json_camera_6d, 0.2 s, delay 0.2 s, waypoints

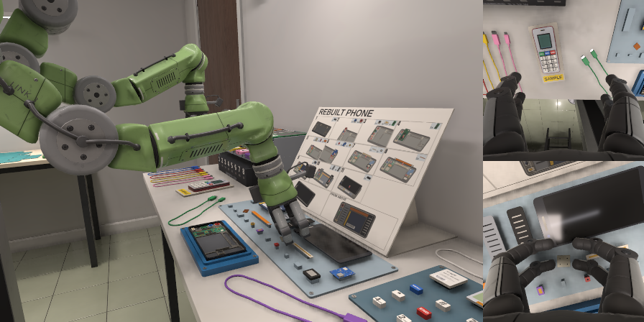R 111 160 671, 35 91 22, 12 19 -98, 25, tips 18 -20 130, 18 20 131, -18 21 131, -18 -21 131. L -138 -60 1005, 5 98 20, 36 17 -92, 126, tips 18 74 147, 18 -74 147, -18 -74 147, -18 74 147. Base. Camera 303, -5 -98 -19
{"right": {"position": [0.111, 0.160, 0.671], "rotation": [0.928, -0.369, 0.046, 0.122, 0.185, -0.975], "gripper": 0.025, "thumb": [0.018, -0.020, 0.130], "index": [0.018, 0.020, 0.131], "middle": [-0.018, 0.021, 0.131], "ring": [-0.018, -0.021, 0.131]}, "left": {"position": [-0.138, -0.060, 1.005], "rotation": [0.932, -0.115, 0.344, 0.360, 0.165, -0.918], "gripper": 0.126, "thumb": [0.018, 0.074, 0.147], "index": [0.018, -0.074, 0.147], "middle": [-0.018, -0.074, 0.147], "ring": [-0.018, 0.074, 0.147]}, "base": [0.000, 0.000, 0.000]}

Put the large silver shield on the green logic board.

{"right": {"position": [0.111, 0.160, 0.671], "rotation": [0.930, -0.365, 0.035, 0.111, 0.188, -0.976], "gripper": 0.016, "thumb": [0.018, -0.016, 0.130], "index": [0.018, 0.015, 0.131], "middle": [-0.018, 0.016, 0.131], "ring": [-0.018, -0.015, 0.131]}, "left": {"position": [-0.138, -0.061, 1.005], "rotation": [0.932, -0.116, 0.344, 0.360, 0.165, -0.918], "gripper": 0.126, "thumb": [0.018, 0.074, 0.147], "index": [0.018, -0.074, 0.147], "middle": [-0.018, -0.074, 0.147], "ring": [-0.018, 0.074, 0.147]}, "base": [0.000, 0.000, -0.001]}
